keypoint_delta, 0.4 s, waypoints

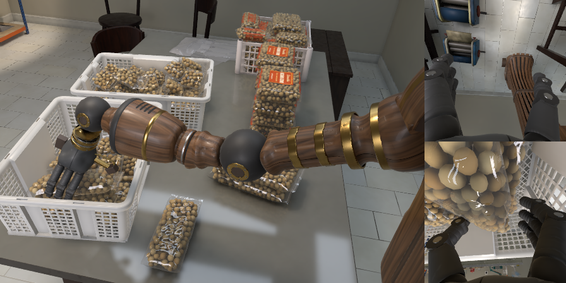R -332 622 675, -41 91 5, -15 -1 -99, 80, tips 0 -49 145, 23 47 147, 0 48 147, -23 48 147. L -123 381 -125, 0 100 0, 20 0 98, 126, tips 0 76 145, 23 -74 147, 0 -74 147, -23 -74 147. Camera 728, 3 58 82, 100 -4 0

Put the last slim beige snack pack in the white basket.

R501500501501499504500499495t500500500i500500500m500500500r500500500 L500500500
